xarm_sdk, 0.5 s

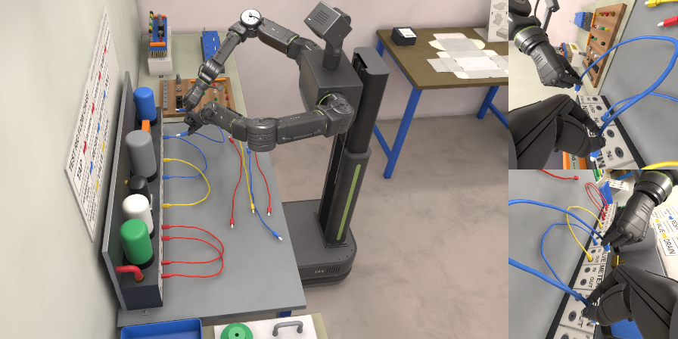R 598 -165 165, 51 -20 -84, 33 94 -2, 0, tips 11 31 105, 13 46 106, 6 38 53, -8 36 47, -18 35 43. L 598 -16 165, 58 9 -81, -14 99 1, 0, tips 13 -30 105, 15 -45 106, 5 -38 53, -9 -35 47, -18 -35 43. Base. Camera 572 1368 1279, -13 -71 -69, -99 14 4
right.set_servo_cartesian([598.1, -164.6, 164.9, -178.8, 33.3, 161.1])
right.set_gripper_position(0)
right.move_thumb(10.6, 30.7, 104.9)
right.move_index(13.5, 46.1, 106.3)
right.move_middle(5.7, 37.7, 52.7)
right.move_ring(-8.2, 36.2, 46.6)
right.move_little(-18.2, 35.3, 42.9)
left.set_servo_cartesian([597.9, -16.1, 165.3, 179.3, 35.8, -172.4])
left.set_gripper_position(0)
left.move_thumb(13.2, -30.0, 104.6)
left.move_index(14.7, -45.3, 106.1)
left.move_middle(5.2, -38.0, 52.9)
left.move_ring(-8.9, -35.4, 46.9)
left.move_little(-18.4, -35.2, 42.7)
base.move(0.0, 0.0, 0.0)

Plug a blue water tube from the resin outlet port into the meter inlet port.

right.set_servo_cartesian([608.1, -165.1, 140.1, -178.8, 33.3, 164.3])
right.set_gripper_position(3)
right.move_thumb(13.5, 43.3, 101.1)
right.move_index(15.8, 32.2, 101.3)
right.move_middle(5.8, 37.7, 52.6)
right.move_ring(-8.2, 36.3, 46.3)
right.move_little(-17.9, 35.3, 42.9)
left.set_servo_cartesian([607.9, -17.2, 140.6, 179.2, 35.8, -176.1])
left.set_gripper_position(1)
left.move_thumb(13.7, -41.3, 100.8)
left.move_index(15.6, -33.1, 101.9)
left.move_middle(5.2, -38.0, 52.8)
left.move_ring(-9.1, -35.6, 46.5)
left.move_little(-18.0, -35.3, 42.8)
